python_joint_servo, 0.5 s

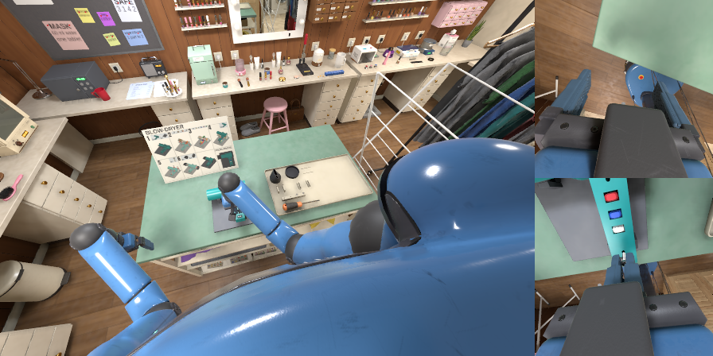R joints -25 9 103 0 -112 35, 445 -49 119, 0 0 -100, -19 -98 0, 8. L joints 23 8 105 0 -112 -23, 441 371 121, 1 0 -100, 1 -100 0, 94. Torso joints 827. Base. Camera 94 -30 860, 50 -23 -83, -42 -91 0
right.servo_j([-0.431, 0.157, 1.794, -0.003, -1.955, 0.619])
right.gripper.move(0.008)
left.servo_j([0.408, 0.133, 1.833, 0.004, -1.962, -0.400])
left.gripper.move(0.094)
torso.move(0.827)
base.move(0.000, 0.000, 0.000)

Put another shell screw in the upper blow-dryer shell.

right.servo_j([-0.432, 0.151, 1.760, -0.004, -1.915, 0.620])
right.gripper.move(0.000)
